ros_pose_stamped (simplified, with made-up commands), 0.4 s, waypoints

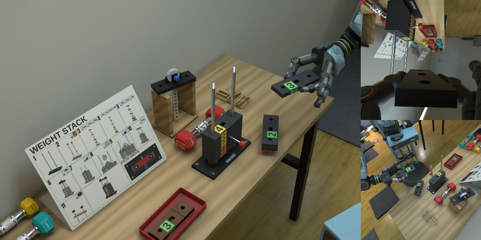R 621 -68 291, -3 95 -31, -100 -5 -4, 47, tips 0 -35 175, 30 95 177, 0 36 177, -30 107 171. Camera -248 825 1186, 67 -35 -66, -49 -87 -4
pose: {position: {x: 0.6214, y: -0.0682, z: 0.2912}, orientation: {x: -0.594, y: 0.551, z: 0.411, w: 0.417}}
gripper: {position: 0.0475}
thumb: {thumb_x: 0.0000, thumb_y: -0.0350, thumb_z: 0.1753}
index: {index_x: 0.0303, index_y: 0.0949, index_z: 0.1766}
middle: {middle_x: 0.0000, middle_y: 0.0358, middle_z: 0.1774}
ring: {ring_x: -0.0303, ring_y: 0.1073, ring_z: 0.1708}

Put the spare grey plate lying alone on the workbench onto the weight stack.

pose: {position: {x: 0.6632, y: 0.0467, z: 0.3861}, orientation: {x: -0.656, y: 0.475, z: 0.467, w: 0.355}}
gripper: {position: 0.0330}
thumb: {thumb_x: 0.0000, thumb_y: -0.0045, thumb_z: 0.1640}
index: {index_x: 0.0303, index_y: 0.0948, index_z: 0.1766}
middle: {middle_x: 0.0000, middle_y: -0.0086, middle_z: 0.1588}
ring: {ring_x: -0.0303, ring_y: 0.1085, ring_z: 0.1699}
